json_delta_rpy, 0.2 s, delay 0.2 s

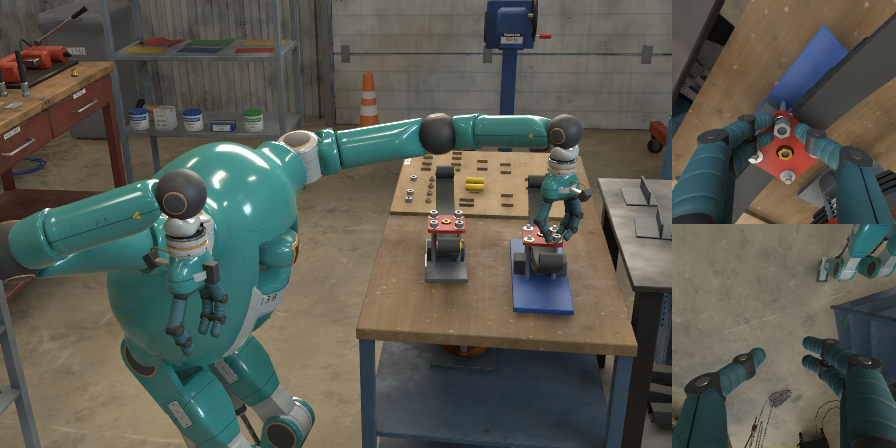R 267 -460 233, 0 0 -100, 0 100 0, 40, tips 0 -29 145, 12 28 146, -12 28 146. L 663 326 124, 0 1 -100, -62 -78 -1, 22, tips 0 20 145, 12 -19 146, -12 -19 147. Base. Camera 917 -1311 886, -40 82 -41, 91 42 -4

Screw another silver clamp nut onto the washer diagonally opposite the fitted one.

{"left": {"position": {"x": 0.1, "y": 0.3, "z": 15.6}}}
